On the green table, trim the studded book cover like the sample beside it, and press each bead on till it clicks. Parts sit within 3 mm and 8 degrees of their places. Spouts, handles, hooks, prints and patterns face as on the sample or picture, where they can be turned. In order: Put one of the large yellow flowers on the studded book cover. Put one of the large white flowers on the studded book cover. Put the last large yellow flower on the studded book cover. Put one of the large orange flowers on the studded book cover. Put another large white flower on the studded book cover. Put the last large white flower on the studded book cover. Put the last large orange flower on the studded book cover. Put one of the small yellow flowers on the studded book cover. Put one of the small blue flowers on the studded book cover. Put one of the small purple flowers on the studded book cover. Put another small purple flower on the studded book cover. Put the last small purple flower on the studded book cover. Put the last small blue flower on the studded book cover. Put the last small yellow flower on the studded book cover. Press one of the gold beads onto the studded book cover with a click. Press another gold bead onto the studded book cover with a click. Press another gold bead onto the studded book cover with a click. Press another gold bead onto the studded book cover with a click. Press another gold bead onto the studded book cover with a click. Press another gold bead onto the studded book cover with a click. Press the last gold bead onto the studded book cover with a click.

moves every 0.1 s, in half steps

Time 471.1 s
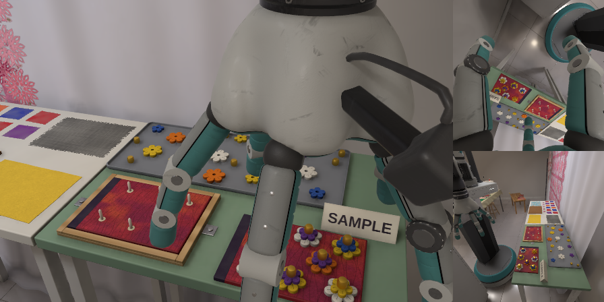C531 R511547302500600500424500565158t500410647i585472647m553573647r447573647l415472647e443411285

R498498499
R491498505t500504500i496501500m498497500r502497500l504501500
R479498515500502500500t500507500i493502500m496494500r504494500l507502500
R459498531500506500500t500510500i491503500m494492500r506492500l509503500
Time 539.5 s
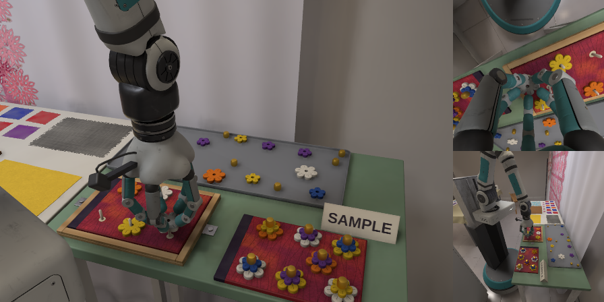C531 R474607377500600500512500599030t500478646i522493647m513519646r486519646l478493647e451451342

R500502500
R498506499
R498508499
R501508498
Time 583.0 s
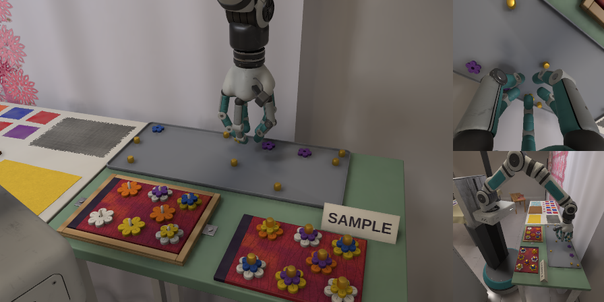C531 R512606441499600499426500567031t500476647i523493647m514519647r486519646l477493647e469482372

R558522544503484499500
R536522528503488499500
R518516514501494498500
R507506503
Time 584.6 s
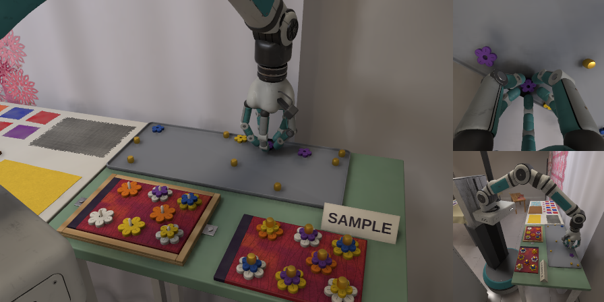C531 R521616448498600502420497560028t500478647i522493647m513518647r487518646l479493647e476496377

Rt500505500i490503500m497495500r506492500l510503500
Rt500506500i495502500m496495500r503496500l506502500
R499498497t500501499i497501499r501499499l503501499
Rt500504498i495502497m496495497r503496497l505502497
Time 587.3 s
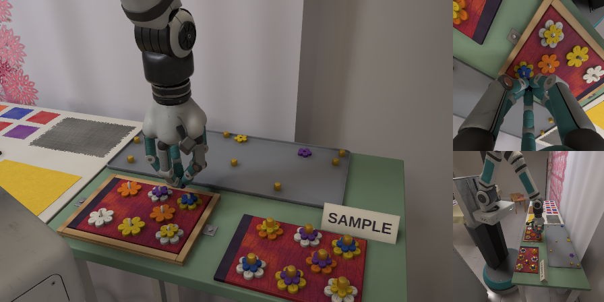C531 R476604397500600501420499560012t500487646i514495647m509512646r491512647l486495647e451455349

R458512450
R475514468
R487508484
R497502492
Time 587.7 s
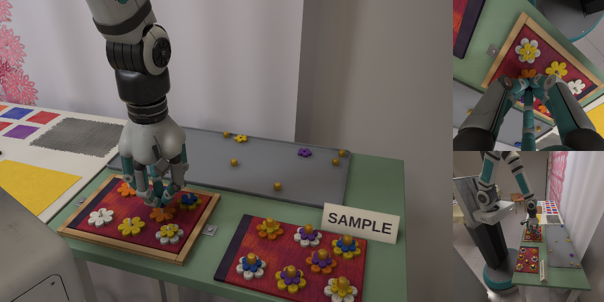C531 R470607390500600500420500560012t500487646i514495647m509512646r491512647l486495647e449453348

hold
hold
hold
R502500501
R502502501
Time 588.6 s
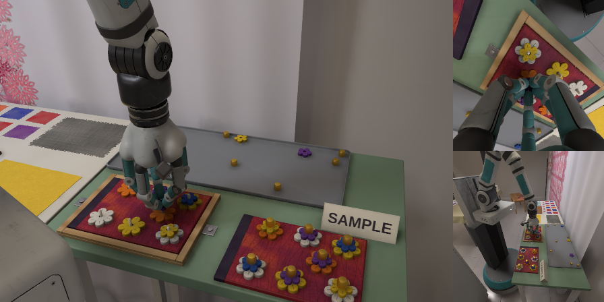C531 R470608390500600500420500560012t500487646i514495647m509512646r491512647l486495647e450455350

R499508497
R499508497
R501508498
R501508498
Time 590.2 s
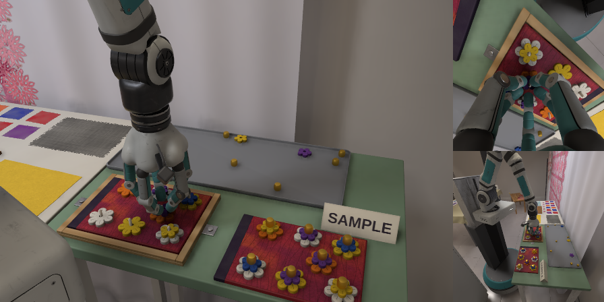C531 R471610391500600500420500560020t500482646i517494646m511514646r489515646l483494647e451456351

R535466521t500495500i505499500m503504500r497504500l495499500
R559468540500504500500t500495500i505498500m503505500r497505500l494498500
R577476554500508500500r497504500
R584484559500510500500i503499500l497499500
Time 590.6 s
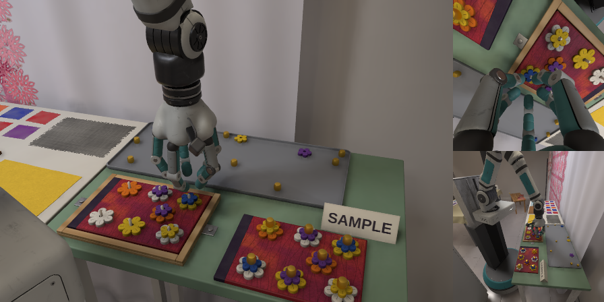C531 R484604401500600500423500563031t500477646i522493646m514519646r486519646l478493647e454456351

R587488561500510500500
R589494561500512500500
R589498561501512498500
R587500561501512498500
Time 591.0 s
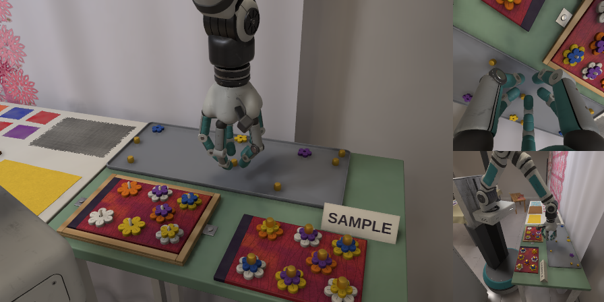C531 R504603415500600500428500570032t500476646i523493646m514520646r486519646l477493647e463464357

R587502561501512498500
R587506561503512499500
R587510561503512499500
R587512561501512498500
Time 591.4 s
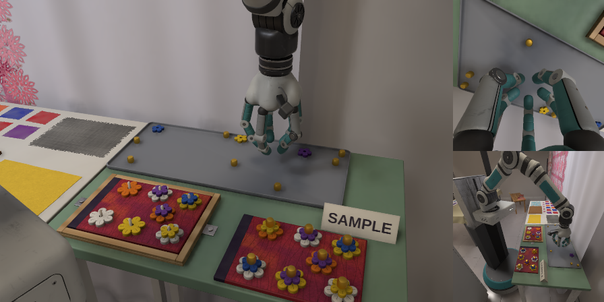C531 R523605428500600500435500576032t500476646i523493646m514520646r486519646l477493647e473476365

R584516557501512498500
R580518553503512499500
R561520541503510499500
R539520527501508498500
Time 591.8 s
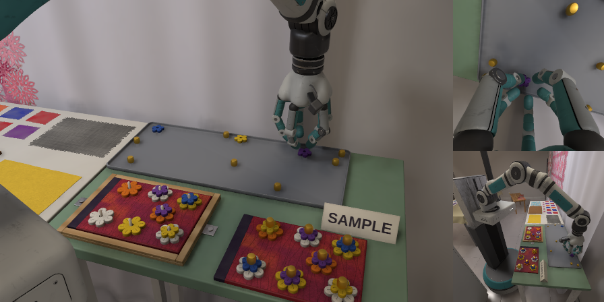C531 R539610439500600500442500581032t500476646i523493646m514520646r486519646l477493647e482493371

R519514512
R506504502
hold
hold
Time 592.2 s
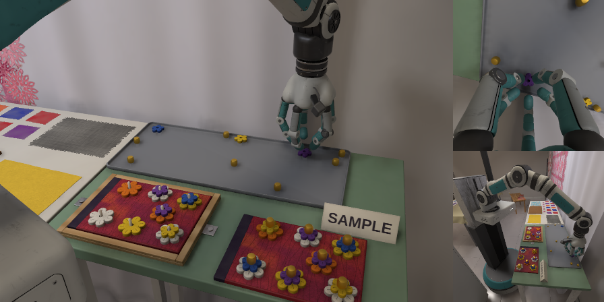C531 R540611440500600500443500582032t500476646i523493646m514520646r486519646l477493647e483497373

R501508498503500503500
R501518498507500505500
R501520498
R501514498
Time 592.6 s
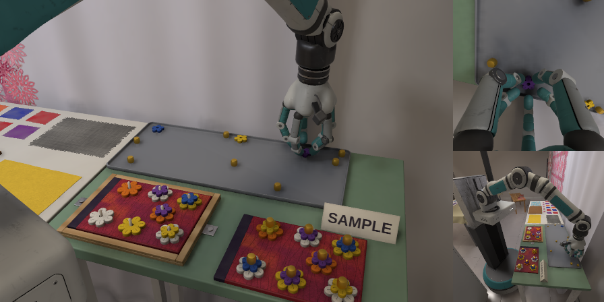C531 R540615440498600503443497582032t500476646i523493646m514520646r486519646l477493647e484499372

R499510497
R499504497
hold
R501498498t500501500i499500500m500499500r501499500l502500500
Rt500504500i495501500m498497500r503496500l505501500
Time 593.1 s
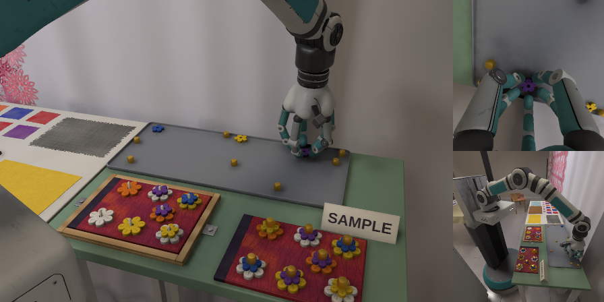C531 R540616440498600503443497582031t500477646i522493646m514519646r486519646l478493647e485500373

Rt500508500i492503500m496494500r505493500l508503500
Rt500510500i490503500m494492500r506491500l510503500
Rt500501500i497501499m498497499r502497499l504501499
Rt500502499i495502497m497496498r503496497l506502497
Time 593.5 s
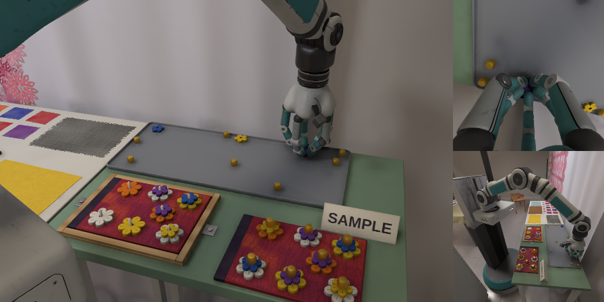C531 R540616440498600503443497582016t500484646i516495647m510513646r491513646l485495647e485500373

Rt500503499i494502497m497496498r504495497l507502497
Rt500504499
Rt500503499l505502498
hold
R499500497
hold
R499498497
R499492497
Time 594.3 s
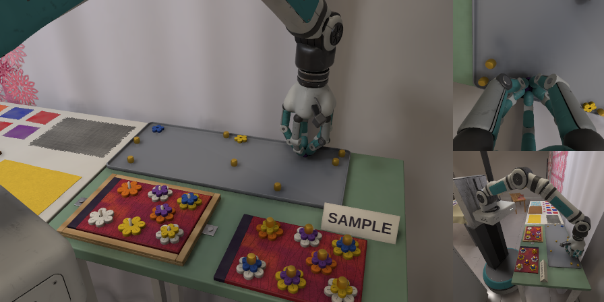C531 R540616440498600503443497582013t500487645i515495647m509512646r491512646l486495647e484500373

R495482496
R489472491
R471466477
R453462463
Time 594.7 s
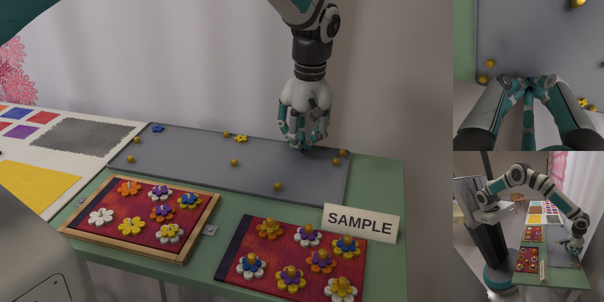C531 R537611438498600503443497582012t500487645i515495647m509512646r492512646l486495647e482493371

R434464451
R423470442
R434480451
R467492475
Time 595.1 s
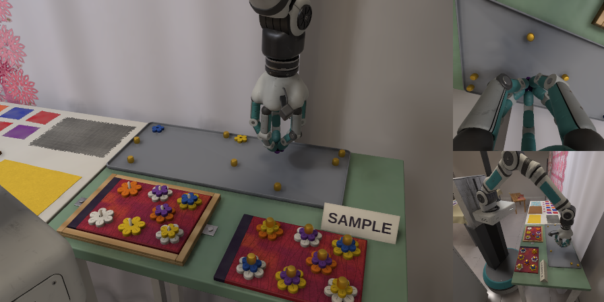C531 R522605428499600503443497582012t500487645i515495647m509512646r492512646l486495647e474477365

R494500493497500501500
hold
R501498498
hold
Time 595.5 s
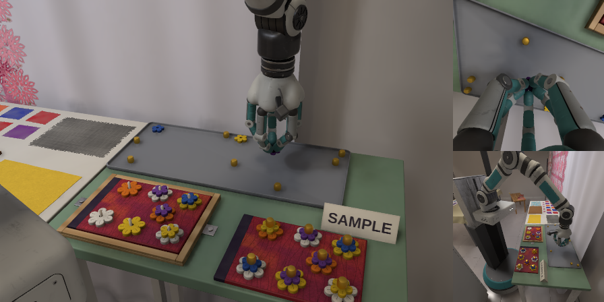C531 R521605427498600502443497582012t500487645i515495647m509512646r492512646l486495647e474477365

R496496494
R486492488
R469488476
R447486460
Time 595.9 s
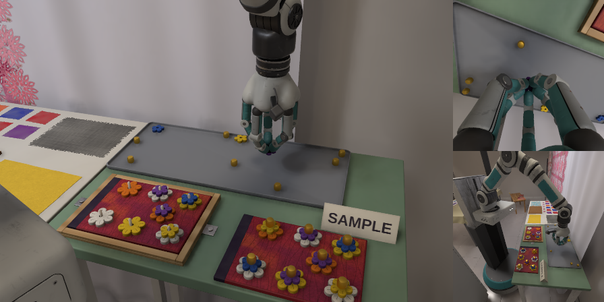C531 R518604425498600502443497582012t500487645i515495647m509512646r492512646l486495647e472473363

R427490446
R415492438
R410494434498500499500
R409496433
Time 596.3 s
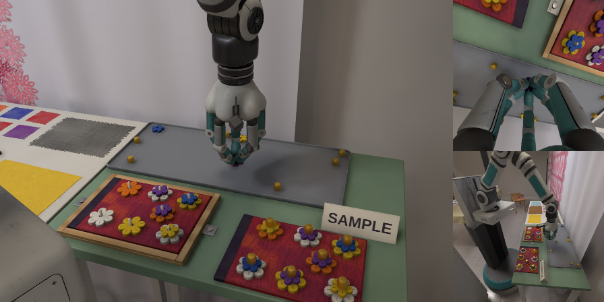C531 R500602412499600502443498582012t500487645i515495647m509512646r492512646l486495647e463463356

R409500433
R409500432
R409502432498500499500
R409504433
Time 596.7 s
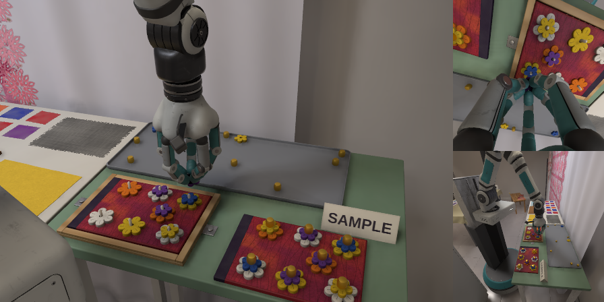C531 R482603400500600502443499582012t500487645i515495647m509512646r492512646l486495647e452455349

R410506436
R415508438
R427510446
R448512459
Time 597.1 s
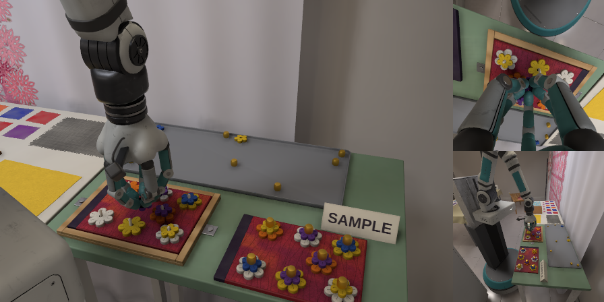C531 R461605385500600501443499582012t500487645i515495647m509512646r492512646l486495647e444450344

R470512474497500501500
R488506488
hold
hold
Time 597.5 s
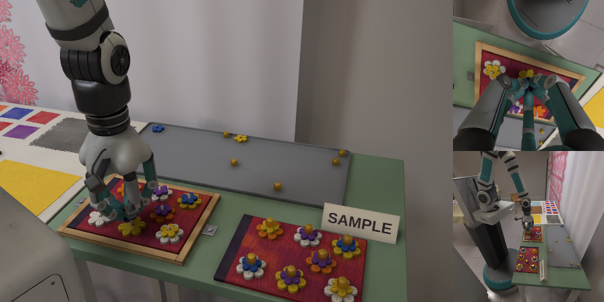C531 R457607382500600500443500582012t500487645i515495647m509512646r492512646l486495647e443450344

hold
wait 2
R500500500
R502504501
R504506502
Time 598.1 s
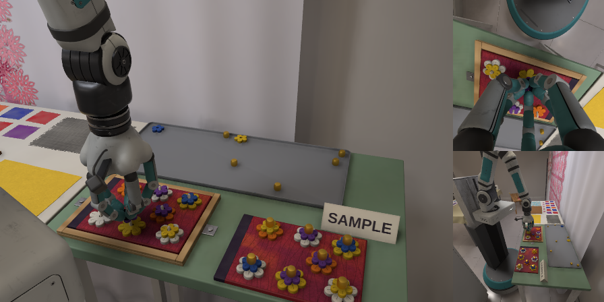C531 R457607382500600500443500582012t500487645i515495647m509512646r492512646l486495647e443451345

R502506501
R501506498
R501508498
R501508498
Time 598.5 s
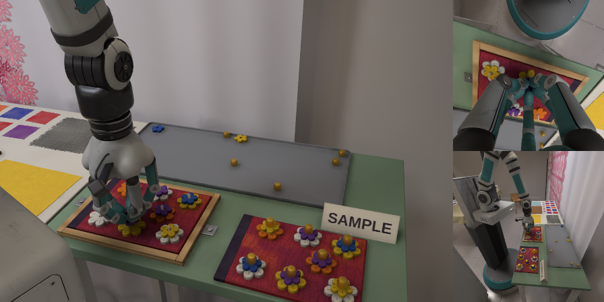C531 R457609383500600500443500582012t500487645i515495647m509512646r492512646l486495647e444452347

R501508498
R501508498
R501508498
R499504497
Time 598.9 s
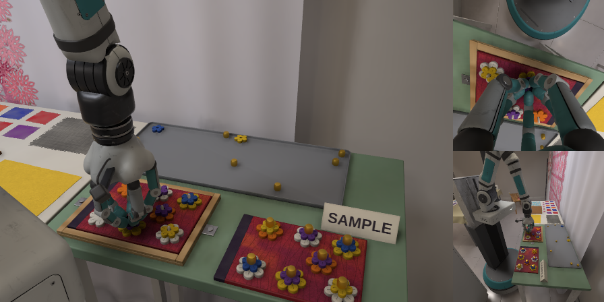C531 R457611383500600500443500582012t500487645i515495647m509512646r492512646l486495647e445453349

R499502497
hold
R501498498
hold
hold
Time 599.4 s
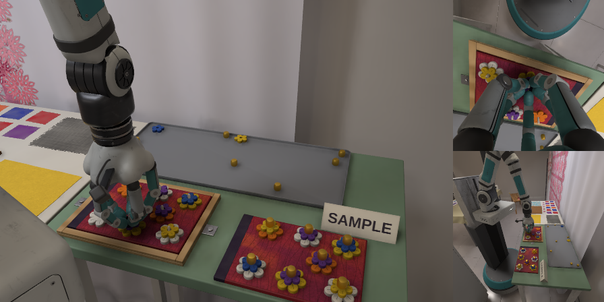C531 R457611383500600500443500582012t500487645i515495647m509512646r492512646l486495647e445453349

Rt500499501i496501498m498498499r501498499l503502498
Rt500496501i500500499m500501500r499501500l499500499
Rt500494501i503499500m502503500r497503500l496499500
Rt500495501i504499500m502504500r497504500l496499500
Rm502503501
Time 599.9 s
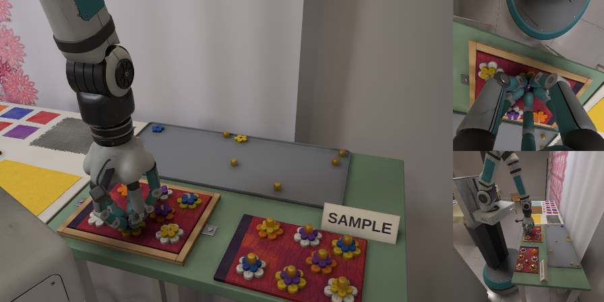C531 R457611383500600500443500582019t500482646i516494646m510514646r490514646l484494646e445453349

R501498498
R500486504t500498500i502500500m501502500r499502500l498499500
R499472517i501500500m501501500l498500500
R499468545500498500500t500497500i503499500m502502500r499502500l497499500
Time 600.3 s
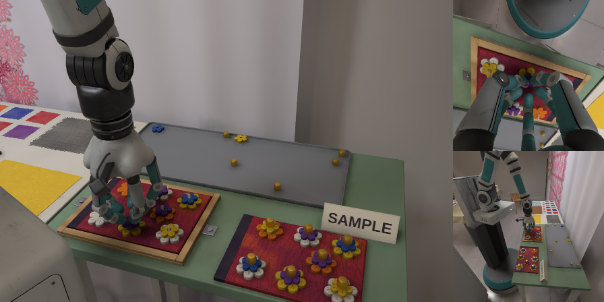C531 R457609385500600500443500582024t500480646i519494646m511516646r488516646l481494646e444452347

R499470575500496500500i502499500
R498476597500492500500
R499484606502488501500
R500490608502486501500
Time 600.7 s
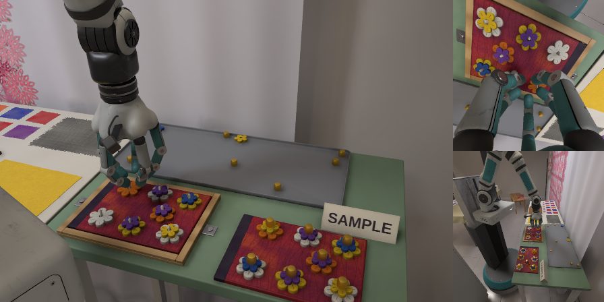C531 R457604405500600500438500578027t500478646i521493646m513517647r488517646l479493646e442454353

R500494608500486500500
R497498610500488500500
R497500610502488501500
R498504608502486501500
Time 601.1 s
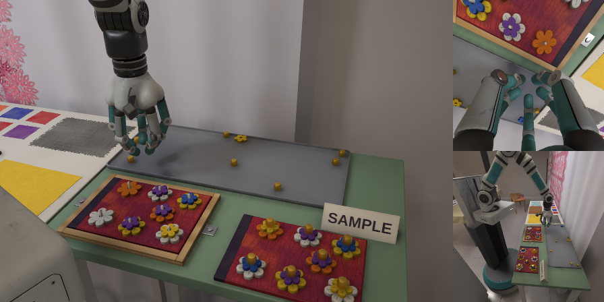C531 R457603429500600499430501572027t500478646i521493646m513517647r488517646l479493646e443463365

R498506608503486499500
R498508608503486499500
R498510608502486501500
R498516603502486501500
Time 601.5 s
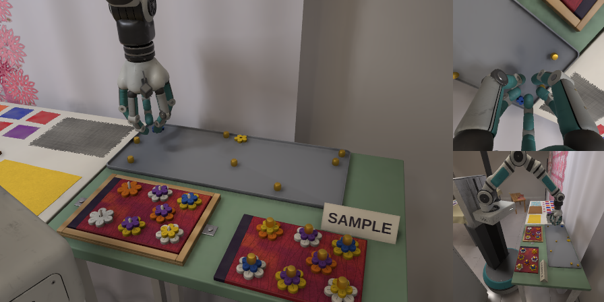C531 R456606454500600499423501564027t500478646i521493646m513517647r488517646l479493646e443476378

R497520596502488501500
R498520573503490499500
R500520546503492499500
R500512520
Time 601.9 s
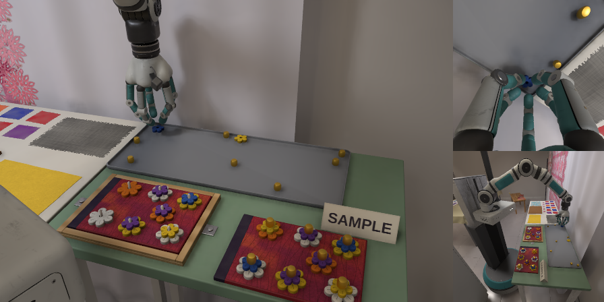C531 R456610470500600499418501558027t500478646i521493646m513517647r488517646l479493646e443490387

hold
R501498498
hold
hold
